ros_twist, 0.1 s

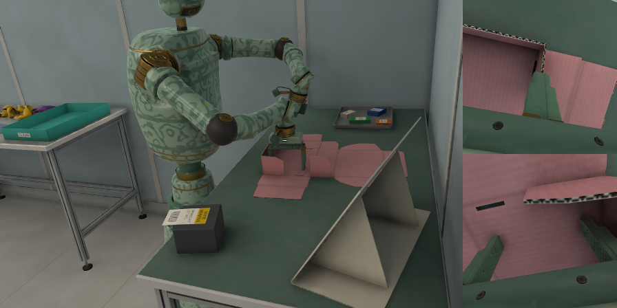R 436 -83 15, 0 0 -100, -100 -2 0, 100. L 401 114 87, -32 0 -95, -1 100 0, 0. Base. Camera 726 -1304 595, -35 86 -38, 94 33 -12

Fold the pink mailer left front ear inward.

right_twist: {linear: {x: 0.000, y: 0.000, z: 0.000}, angular: {x: 0.00, y: 0.00, z: 0.00}}
right_gripper: {position: 0.100}
left_twist: {linear: {x: 0.064, y: 0.075, z: 0.142}, angular: {x: 0.00, y: -0.39, z: 0.00}}
left_gripper: {position: 0.000}
cmd_vel: {linear: {x: 0.000, y: 0.000}, angular: {z: 0.00}}
